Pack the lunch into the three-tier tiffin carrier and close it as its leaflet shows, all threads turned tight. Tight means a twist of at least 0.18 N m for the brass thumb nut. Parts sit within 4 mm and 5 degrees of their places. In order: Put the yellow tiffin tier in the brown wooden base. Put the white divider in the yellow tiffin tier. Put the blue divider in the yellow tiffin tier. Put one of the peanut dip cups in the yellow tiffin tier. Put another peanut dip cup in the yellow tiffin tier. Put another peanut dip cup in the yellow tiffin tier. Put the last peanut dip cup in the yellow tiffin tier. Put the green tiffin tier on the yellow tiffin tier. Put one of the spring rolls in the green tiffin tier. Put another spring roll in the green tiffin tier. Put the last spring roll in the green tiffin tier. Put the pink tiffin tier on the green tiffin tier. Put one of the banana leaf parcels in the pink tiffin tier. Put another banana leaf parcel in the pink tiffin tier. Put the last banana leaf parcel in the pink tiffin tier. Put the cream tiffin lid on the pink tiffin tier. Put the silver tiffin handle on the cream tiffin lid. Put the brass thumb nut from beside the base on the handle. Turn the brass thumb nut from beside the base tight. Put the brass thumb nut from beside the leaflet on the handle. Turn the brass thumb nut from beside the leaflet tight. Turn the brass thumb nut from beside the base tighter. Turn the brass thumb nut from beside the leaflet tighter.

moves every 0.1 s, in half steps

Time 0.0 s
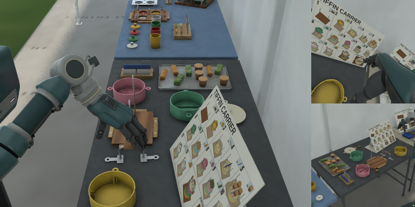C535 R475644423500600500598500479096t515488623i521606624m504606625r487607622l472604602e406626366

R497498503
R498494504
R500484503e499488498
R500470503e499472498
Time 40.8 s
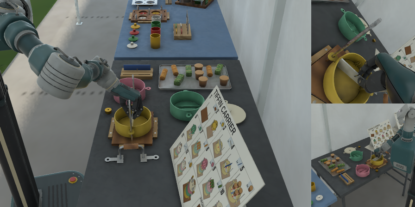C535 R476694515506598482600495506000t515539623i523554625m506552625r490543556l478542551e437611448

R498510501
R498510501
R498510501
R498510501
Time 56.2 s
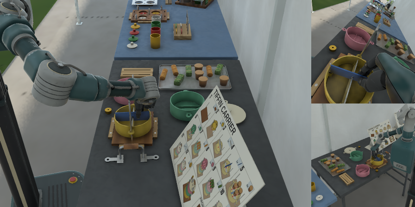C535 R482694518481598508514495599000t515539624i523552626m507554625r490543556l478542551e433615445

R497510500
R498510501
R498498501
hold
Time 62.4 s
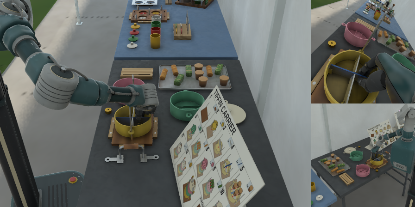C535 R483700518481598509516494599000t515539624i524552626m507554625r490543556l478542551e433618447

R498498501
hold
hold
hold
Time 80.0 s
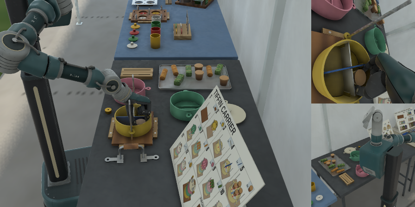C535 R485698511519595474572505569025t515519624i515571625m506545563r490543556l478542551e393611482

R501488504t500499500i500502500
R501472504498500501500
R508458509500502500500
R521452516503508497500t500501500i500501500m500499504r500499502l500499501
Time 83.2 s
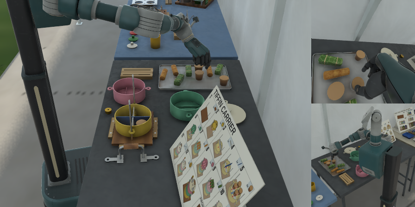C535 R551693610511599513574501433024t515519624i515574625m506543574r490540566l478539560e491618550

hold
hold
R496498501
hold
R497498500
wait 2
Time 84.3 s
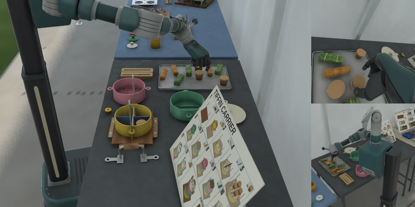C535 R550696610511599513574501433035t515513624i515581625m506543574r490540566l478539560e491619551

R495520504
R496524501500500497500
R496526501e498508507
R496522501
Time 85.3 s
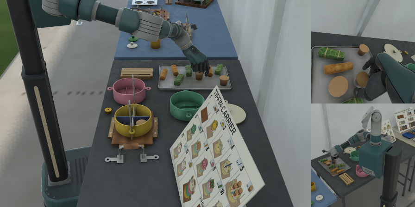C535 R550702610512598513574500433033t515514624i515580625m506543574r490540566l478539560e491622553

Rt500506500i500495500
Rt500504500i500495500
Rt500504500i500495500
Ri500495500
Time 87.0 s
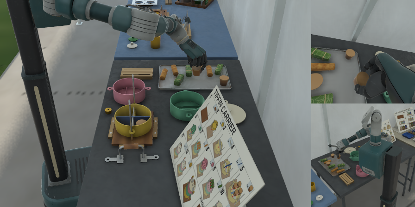C535 R543687594509599513585499448021t515521625i516571625m506543565r490541558l479540553e487612533

R457462406497466503500t501511498i501490498m500501498e441464382
R457460406497466503500t501512498i501489498l500501499e430466386
R458460407497466503500r500501499
R458462407498466504500t501513497i501488497m500501499l500501499
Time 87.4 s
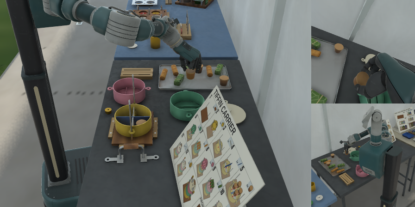C535 R534679574505599513596499471021t515522625i516571625m506544563r490542557l478541552e473605508

R457462406498468504500l500501499
R454462405498466501500r499501499
R449466409500464503500
R442472413500464503500
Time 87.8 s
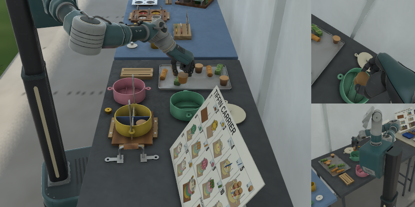C535 R524671554501599513600500496021t516522624i515571625m506545563r490543556l478542551e449601490

R436480418500462503500
R431488425500462503500
R429496435500462503500
R426504447501464504500e400510485
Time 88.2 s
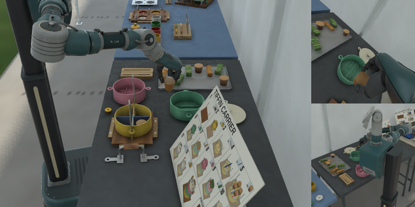C535 R509669538497599512597500523021t516522624i515571625m506545563r490543556l478542551e423602481

R426508456503466503500
R422514464503466503500
R419522469501466502500
R417526476501466502500e427506504
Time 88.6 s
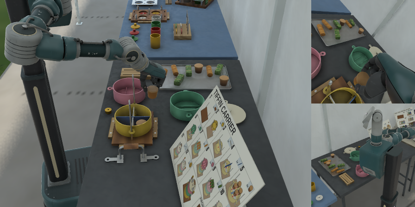C535 R493673530493599513589500546021t516522624i515571625m506545563r490543556l478542551e405603480

R415532480503468503500e433512507
R416536487503468503500e440514509
R418538491503470503500
R430532494504474502500
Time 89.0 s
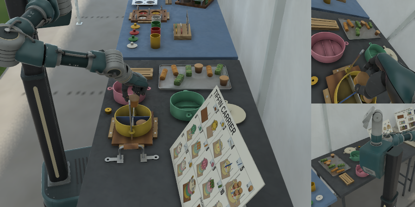C535 R475680526489599512577500564021t516522624i515571625m506545563r490543556l478542551e392605482

R445526497503482500500
R467516499501488502500
R486506502
R498500501
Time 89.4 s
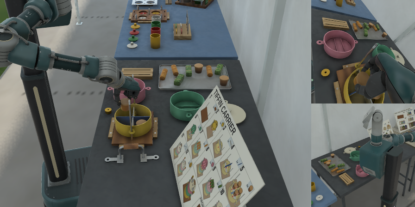C535 R469683526488598513572500570021t516522624i515571625m506545563r490543556l478542551e387606483

hold
hold
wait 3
R503500503
hold
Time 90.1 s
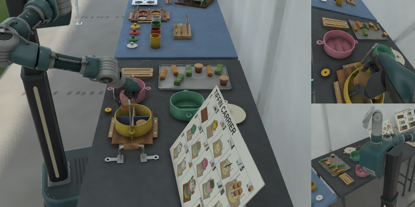C535 R470683526488598513572500570021t516522624i515571625m506545563r490543556l478542551e387605483

R500500503
hold
hold
R501512504
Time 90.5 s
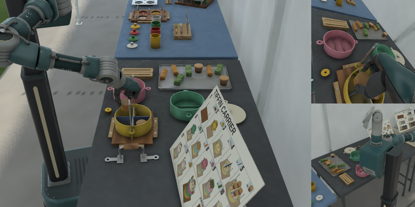C535 R470683526488598513572500570021t516522624i515571625m506545563r490543556l478542551e387606483

R502526506499498498500
R503538503
R500542503
R500540503e519512497
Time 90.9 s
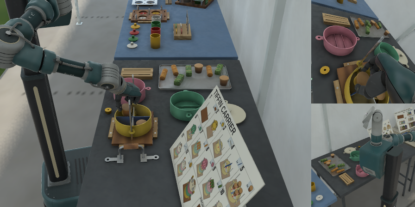C535 R470691526488599512571500570021t516522624i515571625m506545563r490543556l478542551e391606482

R500534503500500500500e514514498
R500526503e512510498
R500518503e510510499
R498510501
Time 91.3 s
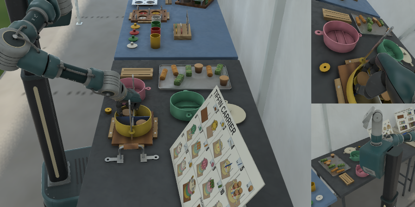C535 R470697526488598512571500570021t516522624i515571625m506545563r490543556l478542551e394608482

hold
hold
hold
Rt501506499i501494499
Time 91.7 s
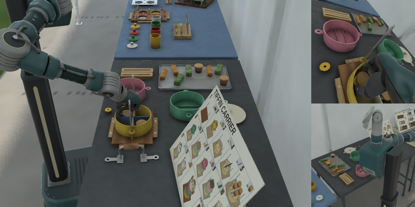C535 R470698526488599512571500570022t516522624i515571625m506545563r490543556l478542551e394609482

Rt500501500i500499500
Rt500499500i500501500
Rt500498500i500501500
Ri500502500
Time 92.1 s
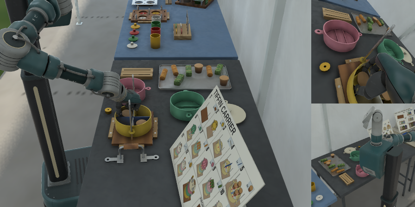C535 R470698526488599512571500570025t516519624i515573625m506545563r490543556l478542551e394609482

Ri500501500
R500490503
R500474503
R507460502498502501500t500499500m500499503r500499502l500499501
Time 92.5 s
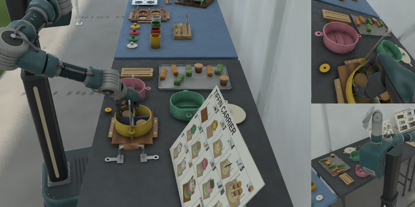C535 R470694526488599512571500570025t516519624i515574625m506545563r490543556l478542551e392608482

R518450500498504501500m500499506r501497503l501497503
R543448498497508500500i500501500r500498506l500499504
R571452494494514500500m500500506r500499504l500499503
R591456493494518500500m500500506r500500503l500501504
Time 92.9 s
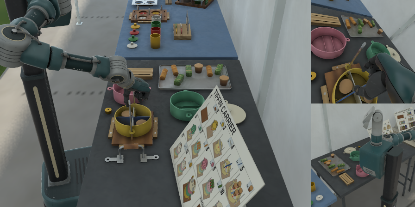C535 R481683525489599510577502564026t516518624i515575625m506544570r490540561l478540555e396605481

R597456494494520500500r500501504l501499504e564496492
R597456497494522500500l501499504e567500496
R596458502493522498500m500500501
R597466512493522498500r500500502
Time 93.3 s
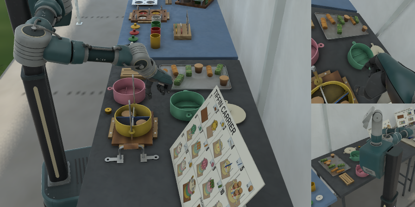C535 R502675524490599508586504551026t516518624i515575625m506544574r490541565l479539559e411604480

R597476525493524498500
R596486539492524496500
R591494551492524496500
R585502559492524496500
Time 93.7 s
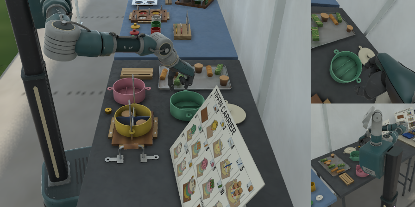C535 R523672533492600505593506535026t516518624i515575625m506544574r490541566l479539559e432602483

R580508566492524496500
R574514571492522496500e602492542
R569520575495522497500e601492551
R566522578495520497500e596496560
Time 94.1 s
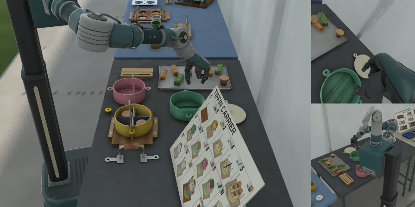C535 R539676548493600502598506519026t516518624i515575625m506544574r490541566l479539559e454601492

R563526580493520495500
R559526581495520494500
R559526581496520495500
R559526581495520497500
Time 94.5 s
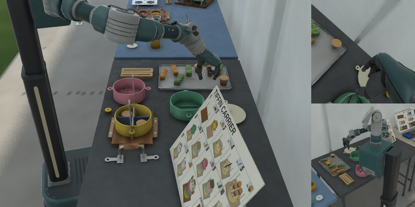C535 R553682565495600500600505505026t516518624i515575625m506544574r490541566l479539559e472603508

R560526583495520497500e570516595
R559528581495520494500e567522603
R559526581495520494500e557528607
R558526577496520495500e548534612
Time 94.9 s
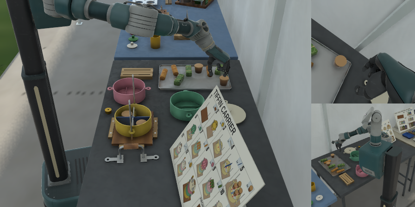C535 R567688583497600497599503489026t516518624i515575625m506544574r490541566l479539559e486607529

R555522574496518495500e537530615
R543520563496516495500
R530514545497512497500
R515508524
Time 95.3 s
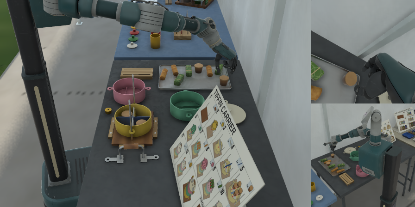C535 R576692594498600495598501479026t516518624i515575625m506544574r490541566l479539559e492613550

R505502509499502498500
hold
hold
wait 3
R496496501
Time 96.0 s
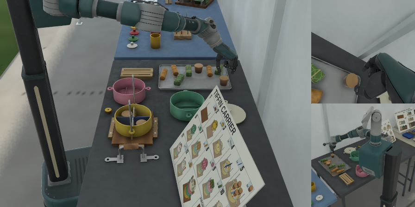C535 R577693595498600495598501479026t516518624i515575625m506544574r490541566l479539559e492614553

R494496500
hold
hold
hold
R497506503t500494500i500506500
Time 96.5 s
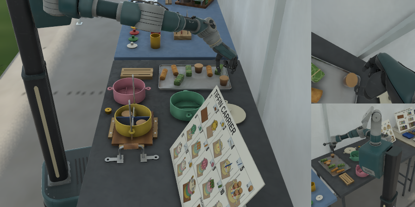C535 R576692595498600495598501479026t516518624i515575625m506544574r490541566l479539559e492613552

R495514504499500498500t500493500i500507500
R494516505
R494516505
R494520505
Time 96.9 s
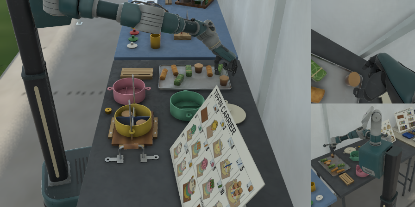C535 R576696595499600494598500479036t516512624i515582625m506544574r490541566l479539559e492616553

R495524504
R496526501
R496524501
R496512501500500497500
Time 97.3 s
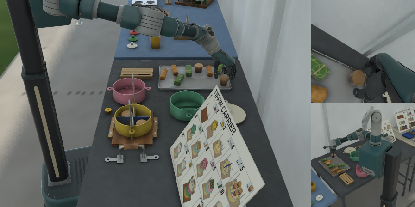C535 R576702595499600495598500478036t516512624i515582625m506544574r490541566l479539559e492619555

hold
R497498500
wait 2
R497498503
Rt500504500i500497500
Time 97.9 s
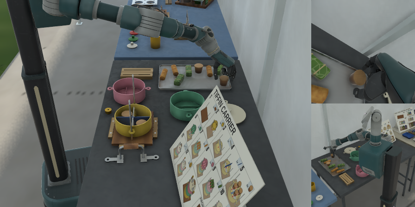C535 R576702596500600495598499479036t516512624i515582625m506544574r490541566l479539559e492620555

Rt500506500i500495500
hold
Rt500504500i500495500
Rt500504500i500495500
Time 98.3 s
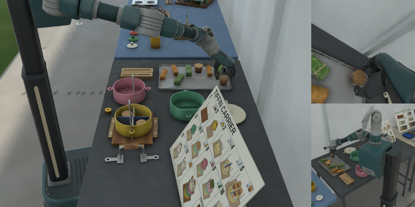C535 R576702596500600495598499479028t516517624i515577625m506544574r490541566l479539559e492620555

Ri500495500
Rt500504500i500495500
Rt500499500i500499500
Rt499504499i500496499r500500499
Rt500509498i501491498m500500497r500500497l500501498
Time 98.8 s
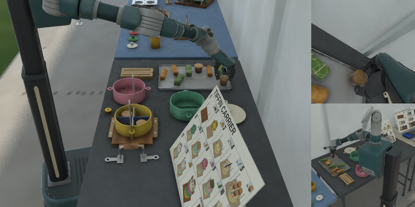C535 R576702596500600495598499479025t516519624i515573625m506544574r490541566l479539559e492620555

R496496501t500513498i501488498l501500497
R497484500m500500497r500500497
R497468500t501512498i501488498m500500497r500500497l501501498
R496460498m500500497l501500498e504476489
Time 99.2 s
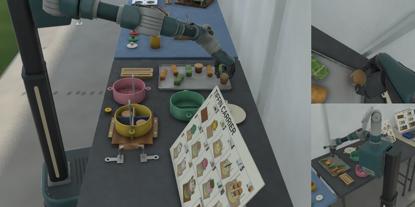C535 R576699596500600495598499479022t515521624i515572625m506544570r490541562l479539556e492618554

R488460492m500500497r500500497l500500498e504474480
R474468475500504500500m500500497l500500498e496472459
R456476454501508502500m500500497r500501497l500500498
R440480436501510502500
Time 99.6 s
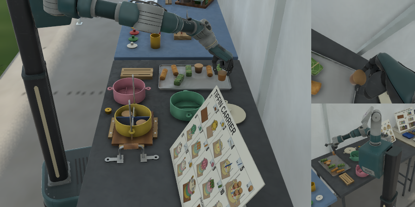C535 R571693590499600495597499476022t515521624i515572625m506544566r490541559l479540554e491611544

R429482426500512500500m500500497r500501497l500501498
R428484425500514500500
R432486429500512500500e466480423
R448488447498508501500m500501499r499501499l500501499
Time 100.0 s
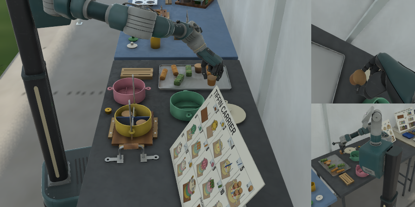C535 R556689574500600496594499467022t515521624i515572625m506544563r490541557l478541552e484607525

R463492466498506501500
R483496486
R493498495
hold
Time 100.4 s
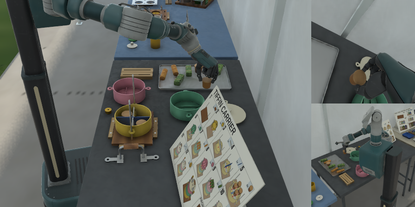C535 R552688569499600495594499465023t515521624i515572625m506545563r490542556l478541551e482606520

hold
B500501500
B498509500
B494524500
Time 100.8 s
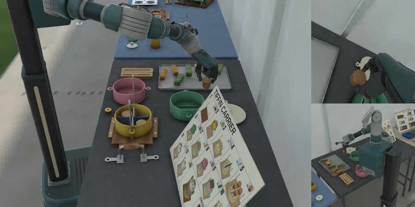C535 R551689570499600495594500465023t515521624i515572625m506545563r490542556l478541551e481606521

R495496507500500500500 B490539500
B488546500
B489542500
B492530500
